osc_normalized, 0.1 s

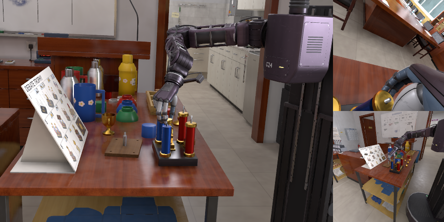R 490 -63 914, 0 0 -100, 84 54 0, 30, tips 13 16 104, 20 59 106, 6 59 105, -8 36 47, -18 35 43. Base. Camera 1051 1065 1245, -43 -87 -23, -90 43 5

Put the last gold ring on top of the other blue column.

[-0.001, -0.001, -0.032, 0.000, 0.000, 0.000, 0.61, 0.000, -0.013, 0.009, 0.006, 0.010, 0.002, -0.005, 0.011, 0.006, 0.000, 0.000, 0.000, 0.000, 0.000, 0.000, 0.000, 0.000, 0.000]
